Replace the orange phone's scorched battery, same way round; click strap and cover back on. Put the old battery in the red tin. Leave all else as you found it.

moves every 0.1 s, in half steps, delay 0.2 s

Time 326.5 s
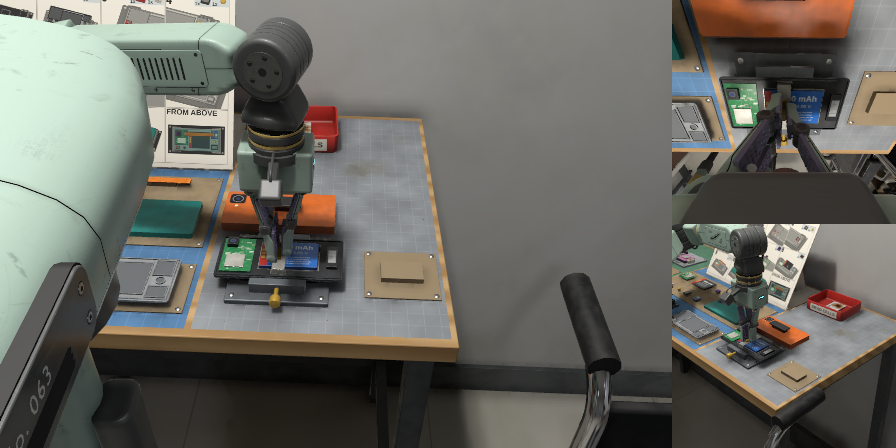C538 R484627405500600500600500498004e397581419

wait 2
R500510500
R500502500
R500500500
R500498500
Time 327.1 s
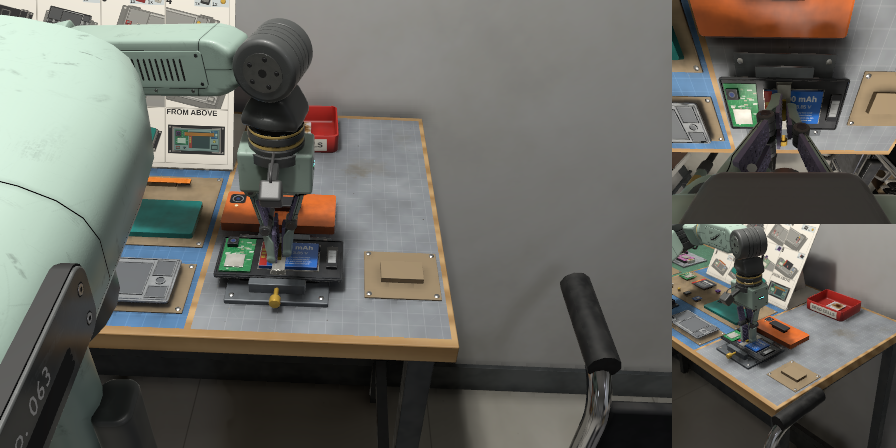C538 R485627405500600500600500497004e397581419

hold
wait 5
R500500500500500500510
R500498500500500500507
hold
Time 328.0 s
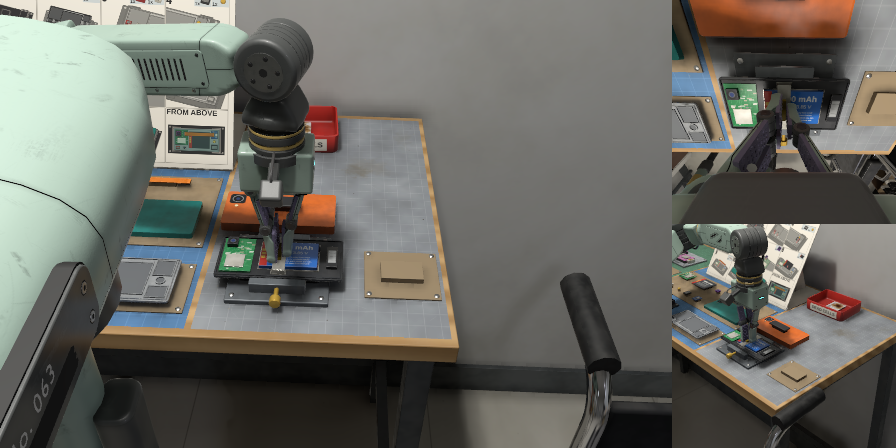C538 R485627405500600500600500498006e397581419

hold
hold
hold
R498488505
R500476516500500500540
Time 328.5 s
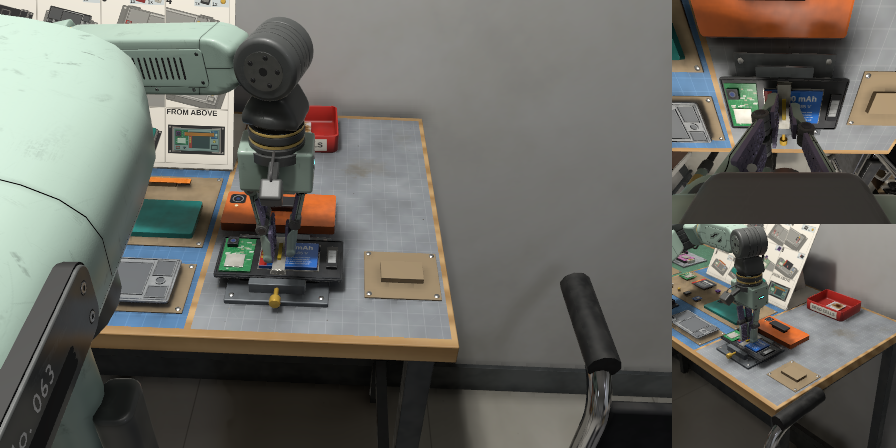C538 R485627405500600500600500497013e397581419

R497476540500500500540
R494484565500500500540e490494494
R493494583500500500540e483476486
R492496591500500500540e490478490
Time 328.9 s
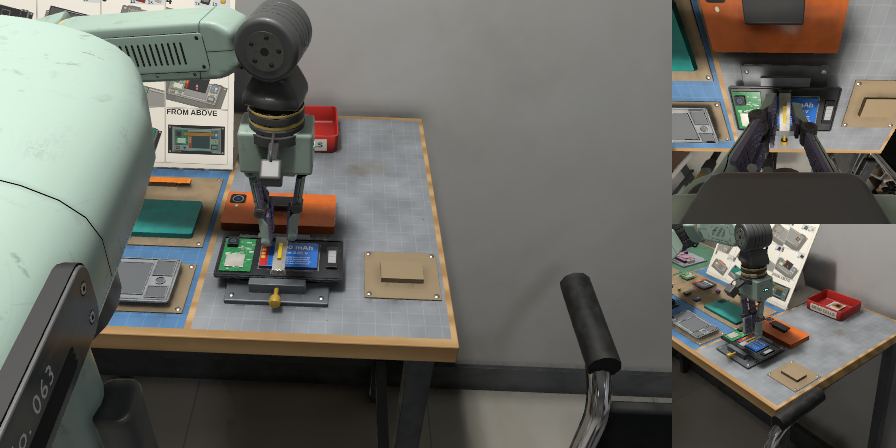C538 R484623412500600500600500497026e396580418

R493500588502500499540e496496497
R493506576502500499534
R494512556
R497514533
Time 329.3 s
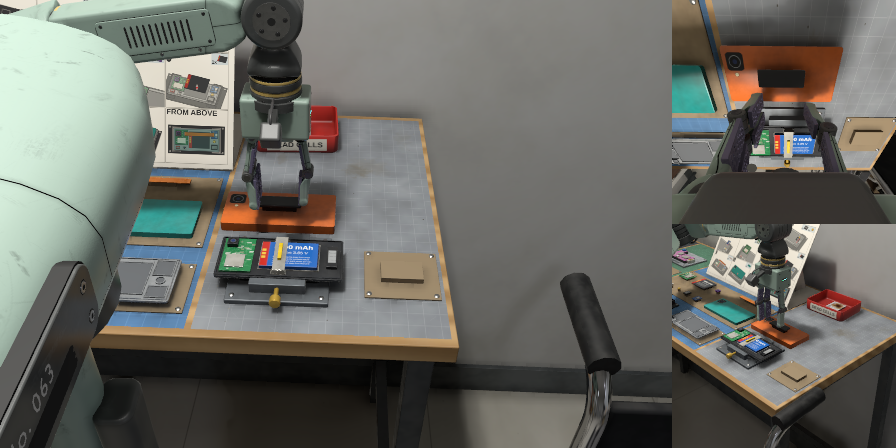C538 R483622428500600500600500497057e394577417

R499510514
R500504504
hold
hold
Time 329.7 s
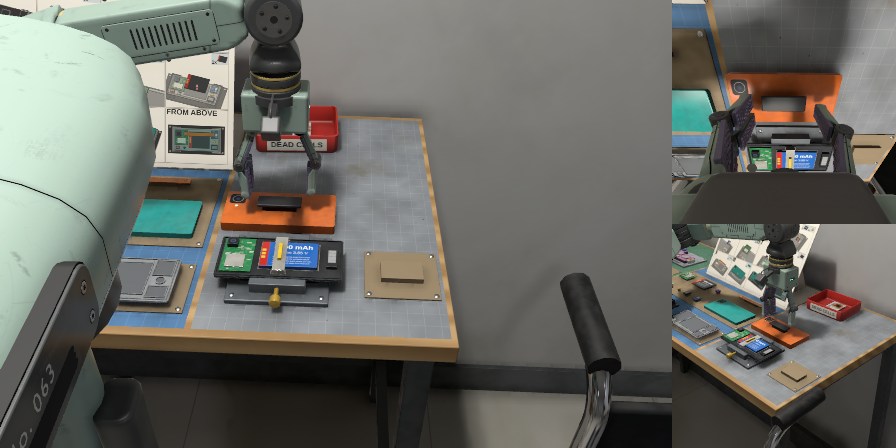C538 R482624435500600500600500497077e395579418

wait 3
R500516500
R500530500
R500532500
R500522500
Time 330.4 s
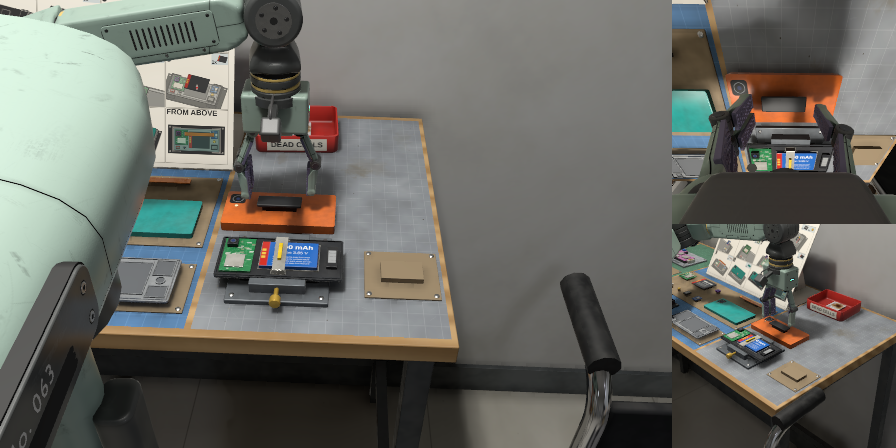C538 R482627435500600500600500497077e394581418

R500512500
hold
hold
R500500500500500500460
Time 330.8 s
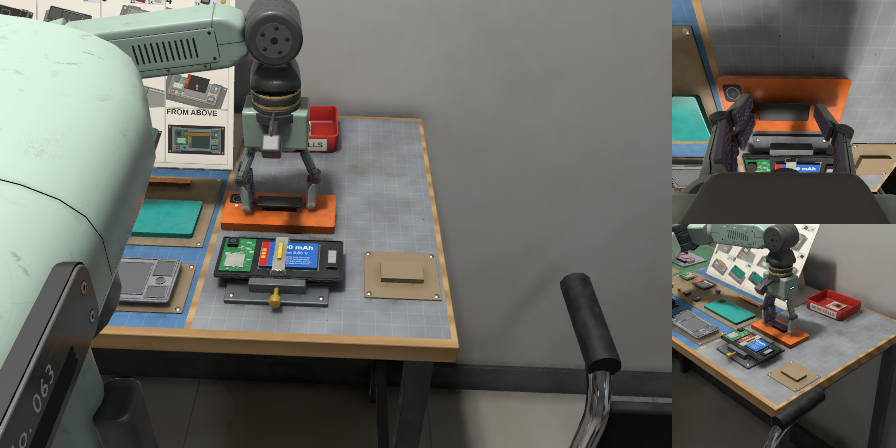C538 R482631435500600500600500497077e394582419

R500500500500500500460
R500500500500500500460
R500500500500500500460
R500500500500500500460
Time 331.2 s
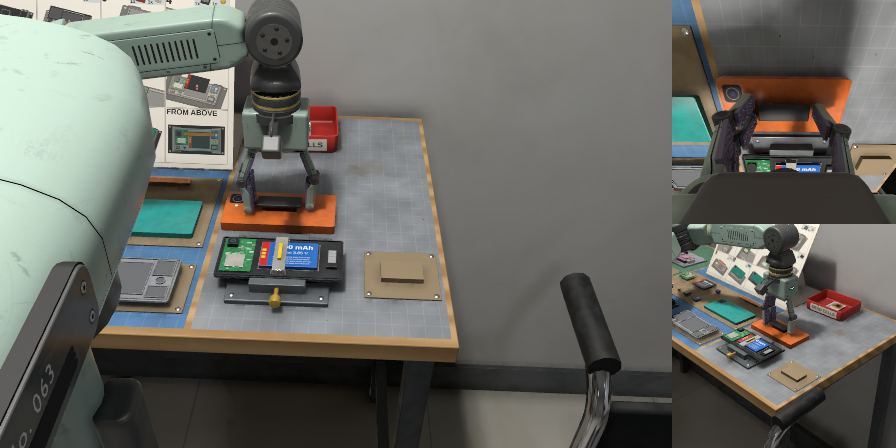C538 R482631435500600500600500497070e394582419

R500500500500500500490
R500500500500500500490
R500500500500500500490
hold
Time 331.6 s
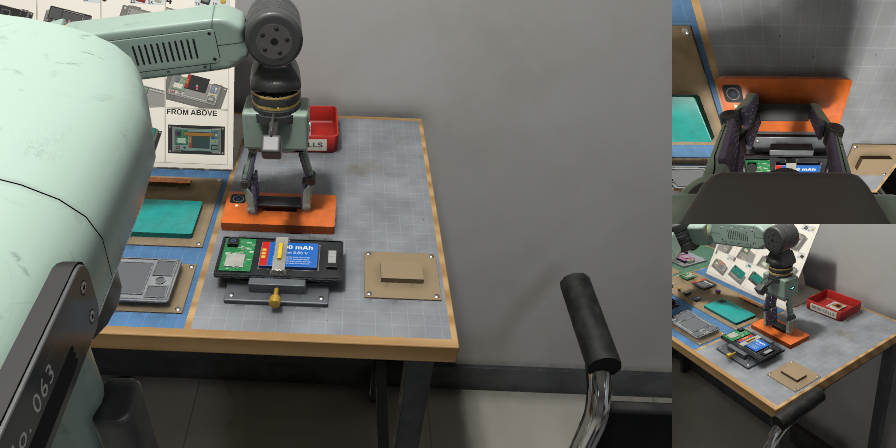C538 R482631435500600500600500497063e394582419

hold
R500484500
R501466497
R501448493
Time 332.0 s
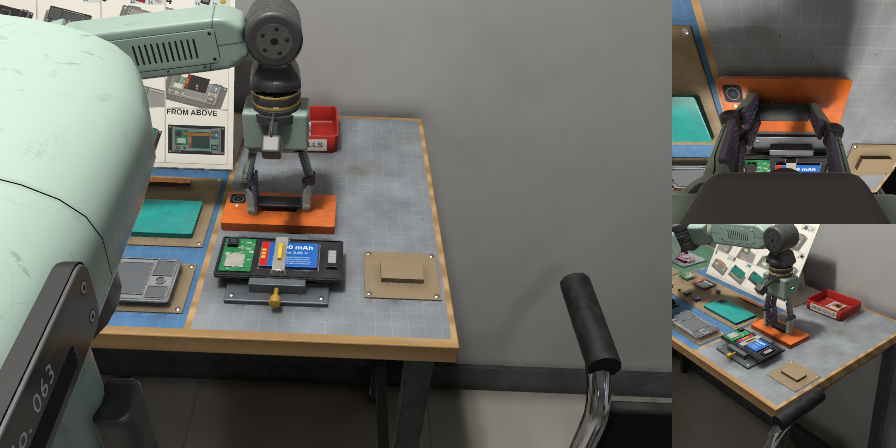C538 R482631435500600500600500497063e394582418

R502444483
R503456455
R507476424
R509490402
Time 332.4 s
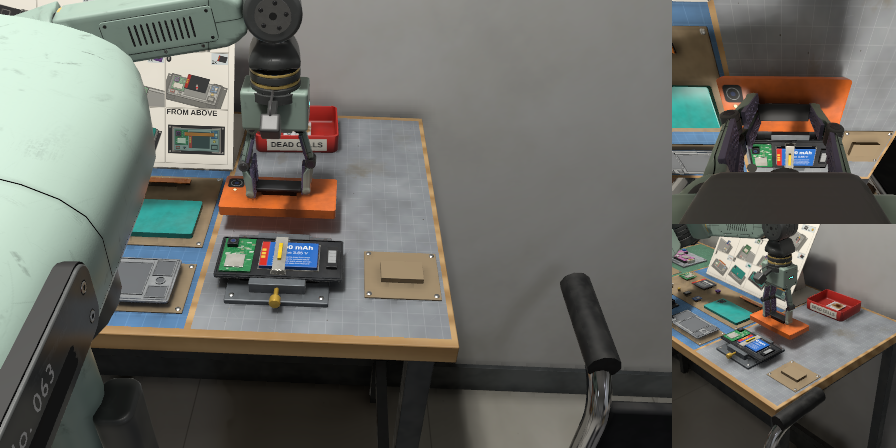C538 R482621433500600500600500497063e395578417

R508498400
R506506410
R506514426
R505522454
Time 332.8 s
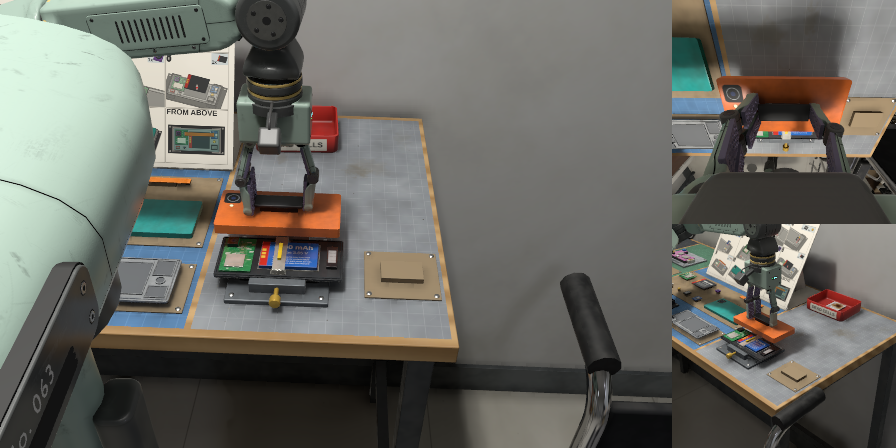C538 R484618413500600501600500497063e395573416

R502522483
R501516497
hold
hold
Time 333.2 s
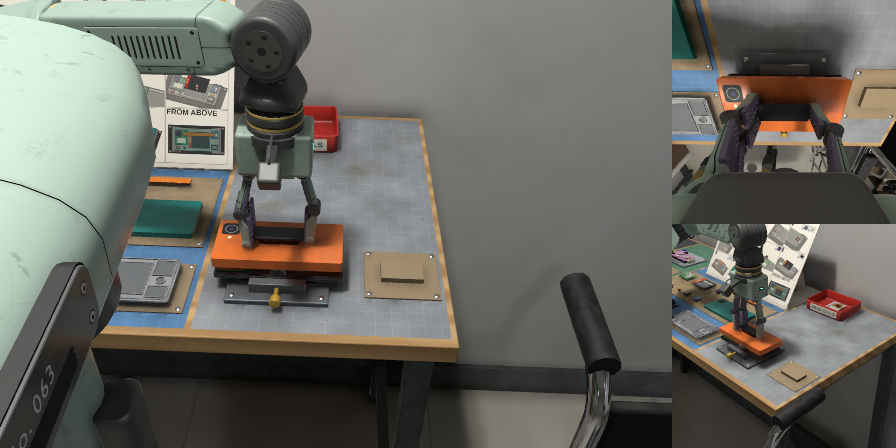C538 R484622405500600501600500497063e396573416

hold
hold
R500504500
R500508500
R500510500
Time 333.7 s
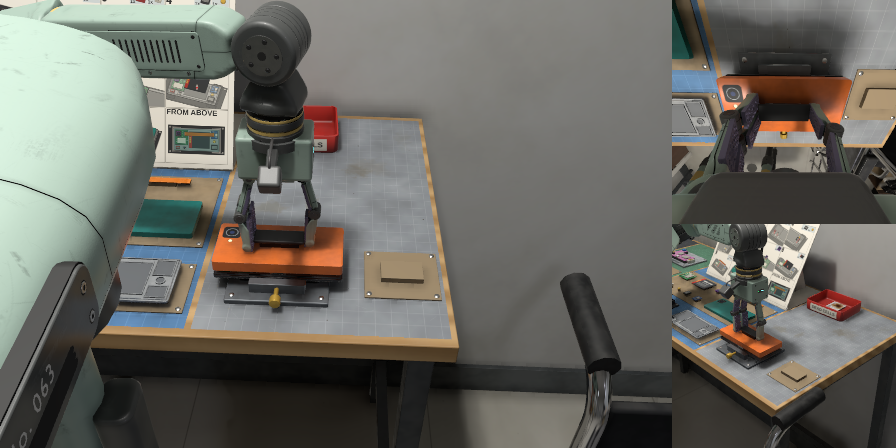C538 R484623405500600500600500497063e396574416

R500508500
R500508500
R500510500
R500512500
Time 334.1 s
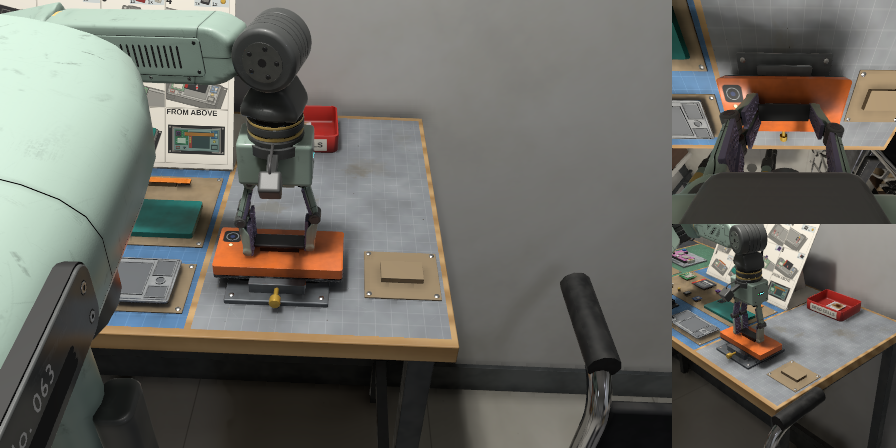C538 R485624405500600500600500497063e395575417

R500516500
R500518500
R500520500
hold
hold
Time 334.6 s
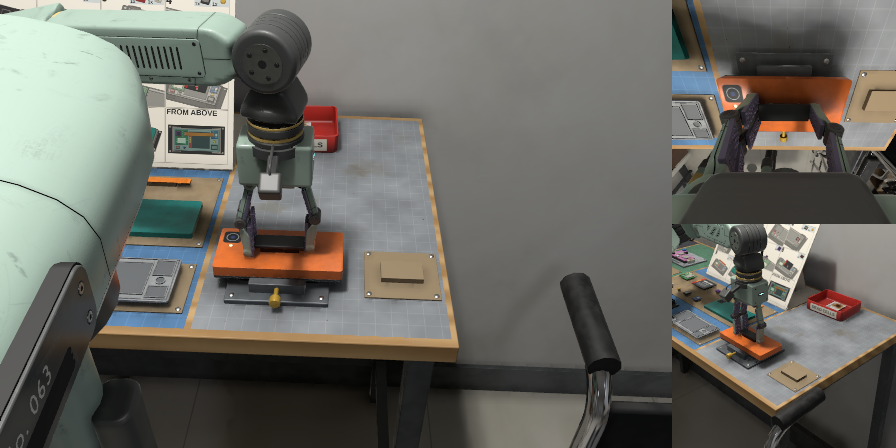C538 R485625405500600500600500497063e396575417

hold
R500510500
R500502500
R500500500
R500498500
hold
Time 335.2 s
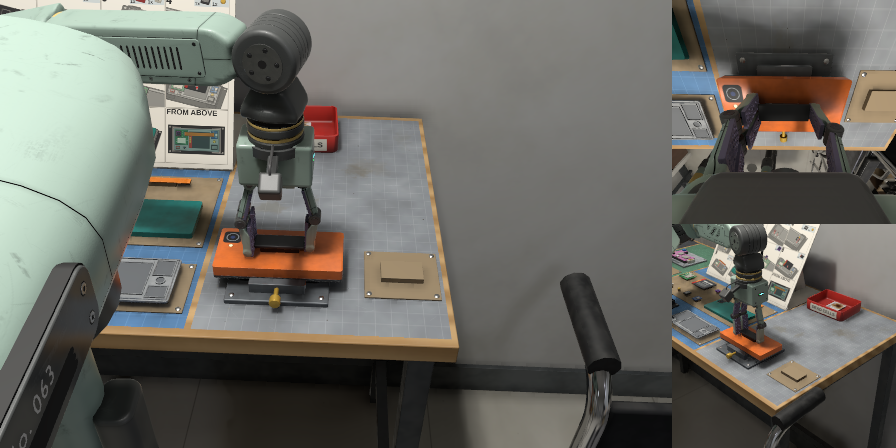C538 R485625405500600500600500497063e396575417

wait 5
R500500500498500501514
hold
hold
hold
hold
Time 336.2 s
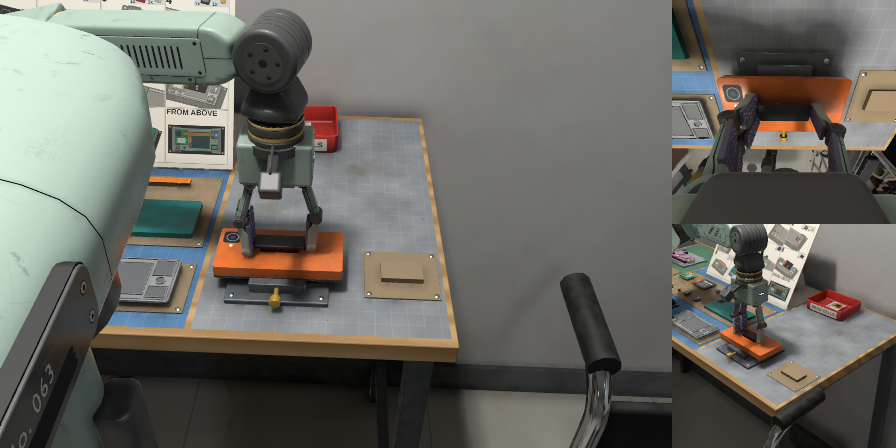C538 R485625405500600500600500497069e396575417

hold
R500498500
R500486500
R499470498502500499540
R497448495502500499540
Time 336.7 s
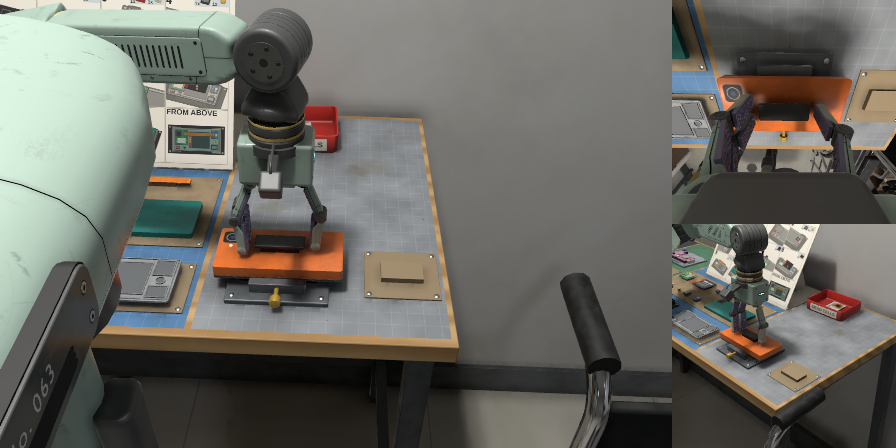C538 R484624405500600500600500497077e396575417

R493432488500500500540
R485426476498500501536
R477426462
R472432456500500500500e484464475
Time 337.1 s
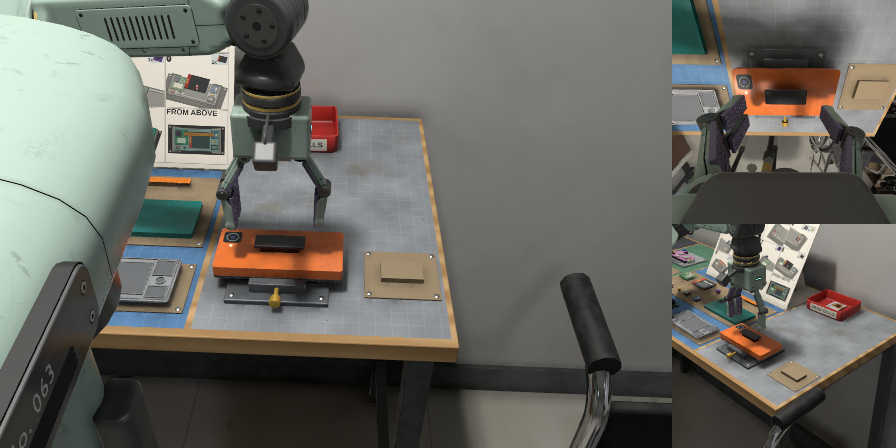C538 R483613403500600500600500497096e396570415

R474444455
R478460464
R488476477
R493488490
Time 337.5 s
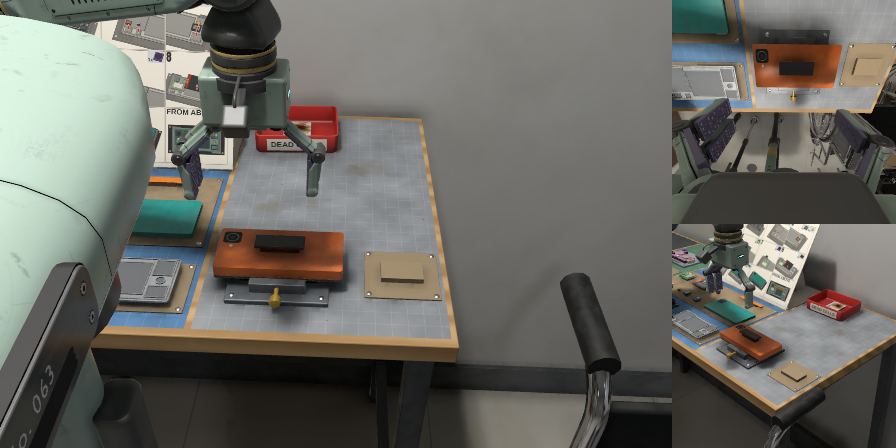C538 R477599393501600501600500497120e392563410

R498496496
hold
hold
hold
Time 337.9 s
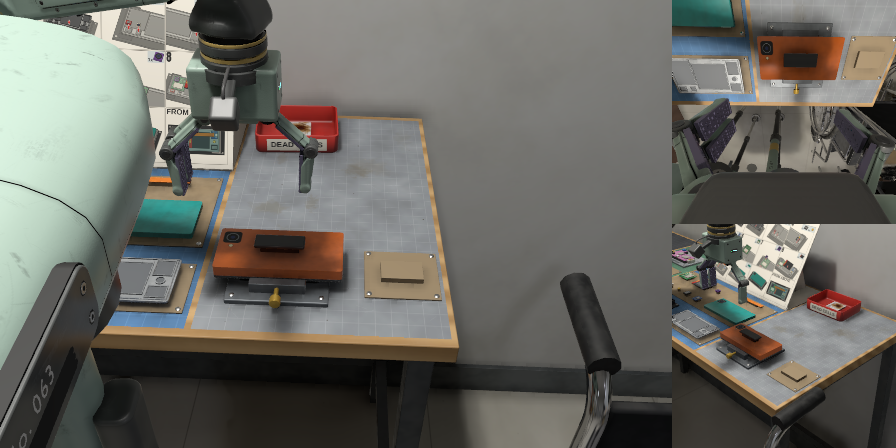C538 R477597392500600500600500497120e392562409

hold
hold
hold
hold
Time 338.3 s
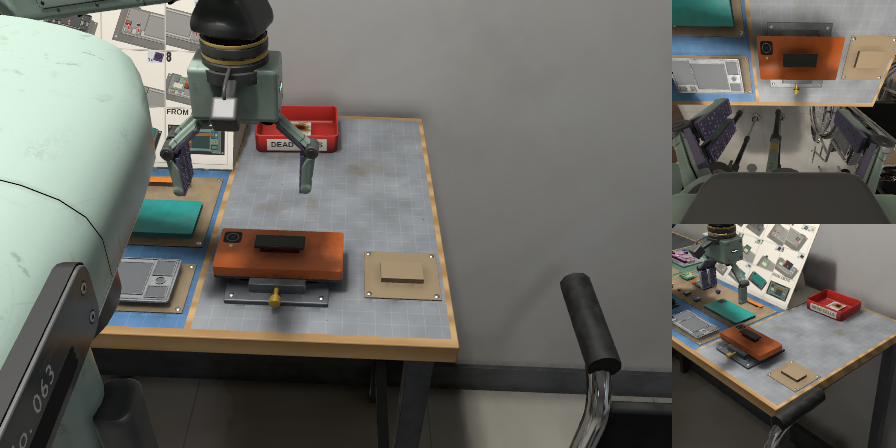C538 R477597392500600500600500497120e392562409

hold
hold
hold
hold
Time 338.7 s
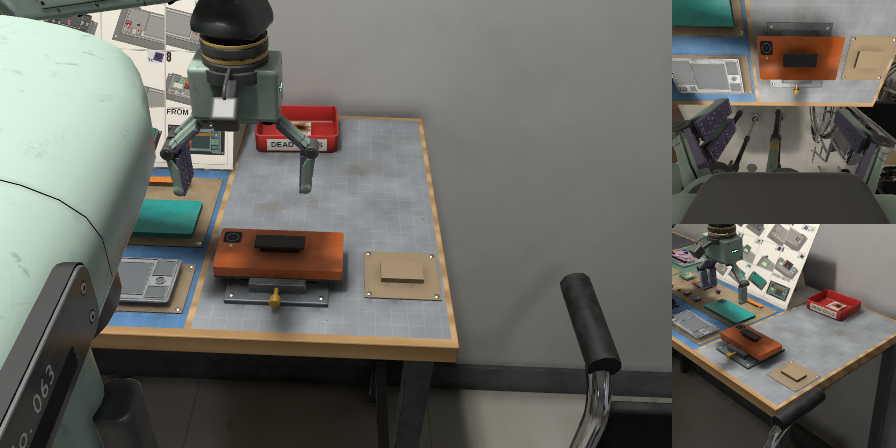C538 R477597392500600500600500497120e392562409

done
